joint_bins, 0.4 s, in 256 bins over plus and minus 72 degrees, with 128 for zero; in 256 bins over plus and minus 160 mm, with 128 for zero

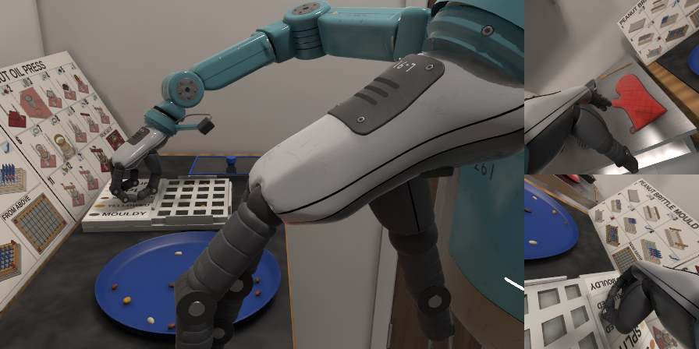R joints 104 66 -117 84 105 -30 -15, 575 -393 42, 4 3 -100, 91 42 5, 0, tips 18 37 106, 19 53 108, 7 45 65. L joints 78 56 -41 132 66 -106 60, 446 244 237, 0 0 -100, -100 0 0, 96, tips 15 12 123, 21 -106 124, 4 -106 125. Torso joints 279. Base. Camera 517 422 391, -20 -92 -35, -98 21 0

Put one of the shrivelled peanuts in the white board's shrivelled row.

129 149 129 146 119 125 128 0 128 128 128 128 128 128 128 128 128 128 128 128 128 128 128 128 255 128 128 128 128 128 128 128 128 128 128 128 128 128
